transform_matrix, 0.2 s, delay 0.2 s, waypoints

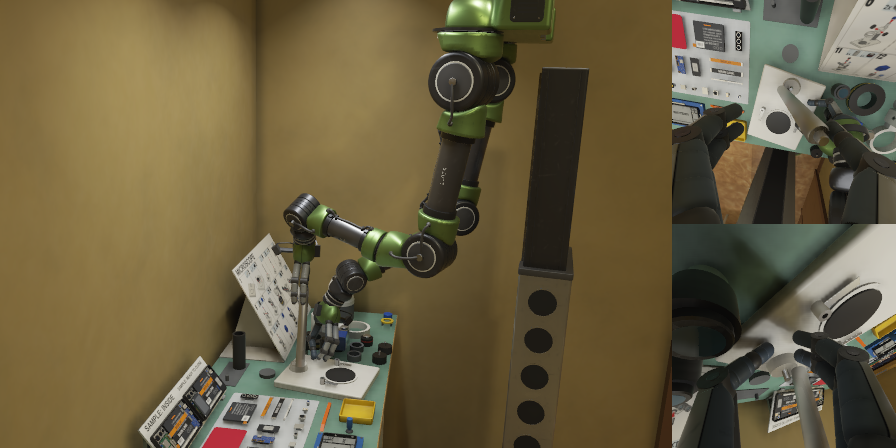R 451 41 822, 1 53 -85, -83 48 29, 20, tips 0 -20 145, 12 18 146, -12 18 146. L 482 96 1015, 0 11 -99, 23 -97 -10, 90, tips 0 54 145, 12 -53 147, -12 -53 147. Base. Camera -105 1579 1591, 31 -92 -23, -95 -32 3
right matrix: -0.564 -0.826 0.010 0.451 -0.696 0.482 0.533 0.041 -0.445 0.294 -0.846 0.822; gripper: 0.020; thumb: 0.000 -0.020 0.145; index: 0.012 0.018 0.146; middle: -0.012 0.018 0.146
left matrix: 0.973 0.229 0.003 0.482 0.228 -0.968 0.107 0.096 0.027 -0.103 -0.994 1.015; gripper: 0.090; thumb: 0.000 0.054 0.145; index: 0.012 -0.053 0.147; middle: -0.012 -0.053 0.147
base: 0.000 0.000 0.000

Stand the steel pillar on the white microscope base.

right matrix: -0.584 -0.812 -0.007 0.446 -0.693 0.494 0.525 0.037 -0.423 0.311 -0.851 0.811; gripper: 0.039; thumb: 0.000 -0.039 0.150; index: 0.012 0.017 0.146
left matrix: 0.824 0.566 -0.024 0.484 0.565 -0.819 0.101 0.096 0.038 -0.096 -0.995 1.019; thumb: 0.000 0.054 0.146; index: 0.012 -0.053 0.146
base: 0.001 0.000 0.000
